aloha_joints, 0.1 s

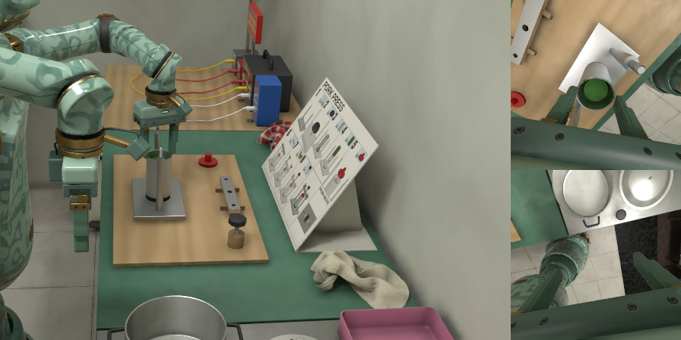R joints 32 145 -14 135 163 -82 39, 279 -368 298, 0 0 -100, 0 -100 0, 110. L joints 99 49 -88 120 129 -114 41, 424 200 148, -1 2 -100, -93 -37 0, 58. Torso joints 286. Base. Camera 329 -1328 875, 19 88 -45, 98 -17 8
[1.736, 0.857, -1.531, 2.098, 2.252, -1.995, 0.712, 0.52, 0.565, 2.535, -0.252, 2.351, 2.847, -1.428, 0.684, 1.00, 0.286, 0.000, 0.000, 0.000]

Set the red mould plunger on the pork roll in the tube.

[1.753, 0.858, -1.528, 2.087, 2.276, -2.007, 0.703, 0.52, 0.565, 2.535, -0.252, 2.351, 2.847, -1.428, 0.684, 1.00, 0.286, 0.000, 0.000, 0.000]
